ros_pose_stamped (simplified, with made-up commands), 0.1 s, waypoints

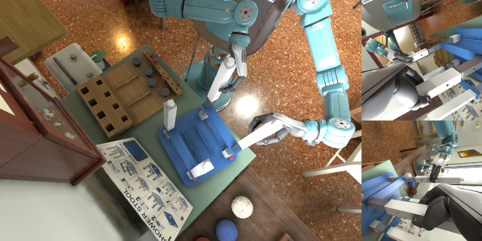R 482 116 1108, 57 -32 -76, 49 87 0, 26, tips 15 26 124, 20 66 125, 4 67 125. L 587 301 1105, 80 -48 -37, 51 86 0, 26, tips 15 -27 124, 20 -67 125, 3 -68 125. Base. Camera 873 133 1732, -31 -10 -95, -50 86 7
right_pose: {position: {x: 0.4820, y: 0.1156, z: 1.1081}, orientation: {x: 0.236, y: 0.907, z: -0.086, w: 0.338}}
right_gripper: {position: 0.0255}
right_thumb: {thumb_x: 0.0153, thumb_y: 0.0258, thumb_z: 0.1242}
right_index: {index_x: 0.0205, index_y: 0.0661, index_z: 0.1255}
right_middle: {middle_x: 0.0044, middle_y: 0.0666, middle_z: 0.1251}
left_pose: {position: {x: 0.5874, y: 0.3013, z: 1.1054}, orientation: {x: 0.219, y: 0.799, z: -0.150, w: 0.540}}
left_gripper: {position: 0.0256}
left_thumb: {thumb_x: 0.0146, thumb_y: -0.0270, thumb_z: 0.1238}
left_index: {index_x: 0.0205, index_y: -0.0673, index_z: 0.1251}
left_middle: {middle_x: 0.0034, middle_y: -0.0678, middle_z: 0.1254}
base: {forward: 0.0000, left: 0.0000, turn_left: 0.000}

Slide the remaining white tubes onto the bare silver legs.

right_pose: {position: {x: 0.4810, y: 0.1156, z: 1.0971}, orientation: {x: 0.234, y: 0.906, z: -0.085, w: 0.341}}
right_gripper: {position: 0.0108}
right_thumb: {thumb_x: 0.0172, thumb_y: 0.0507, thumb_z: 0.1161}
right_index: {index_x: 0.0199, index_y: 0.0494, index_z: 0.1203}
right_middle: {middle_x: 0.0047, middle_y: 0.0581, middle_z: 0.1221}
left_pose: {position: {x: 0.5874, y: 0.3013, z: 1.0944}, orientation: {x: 0.216, y: 0.801, z: -0.148, w: 0.539}}
left_gripper: {position: 0.0113}
left_thumb: {thumb_x: 0.0157, thumb_y: -0.0489, thumb_z: 0.1168}
left_index: {index_x: 0.0201, index_y: -0.0525, index_z: 0.1209}
left_middle: {middle_x: 0.0042, middle_y: -0.0592, middle_z: 0.1218}
base: {forward: 0.0001, left: -0.0007, turn_left: 0.000}
